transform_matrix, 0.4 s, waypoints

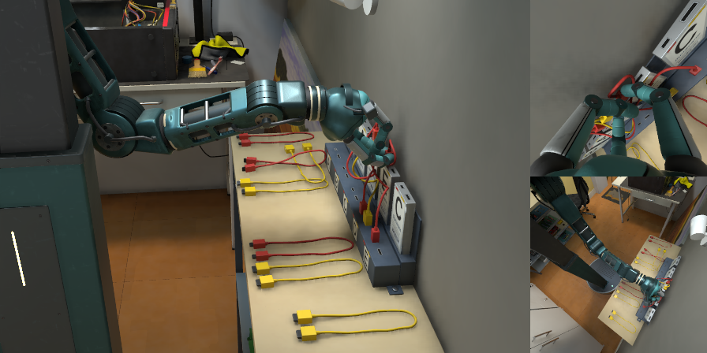R -17 -615 172, -2 -75 -66, 2 66 -75, 17, tips 0 22 124, 11 7 149, -13 7 150. Base. Camera -1023 -284 688, 87 -10 -48, -11 -99 0
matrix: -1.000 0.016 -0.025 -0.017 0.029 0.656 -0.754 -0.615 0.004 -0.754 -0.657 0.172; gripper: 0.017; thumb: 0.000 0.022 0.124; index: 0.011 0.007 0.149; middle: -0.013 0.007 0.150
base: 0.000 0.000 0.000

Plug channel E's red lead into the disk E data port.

matrix: -1.000 0.015 -0.023 -0.017 0.027 0.668 -0.744 -0.612 0.005 -0.744 -0.668 0.161; gripper: 0.002; index: -0.009 -0.005 0.136; middle: 0.009 -0.005 0.136
